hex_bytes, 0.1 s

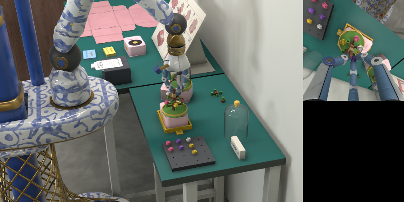R 42 917 1551, -1 100 1, -20 -1 98, 12, tips 0 -14 146, 12 7 146, -12 7 147. Base. Camera 1053, -3 53 85, 100 5 0

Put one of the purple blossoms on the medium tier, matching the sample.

800800800800800800EC98007EC80781480D8077EC807807800800800
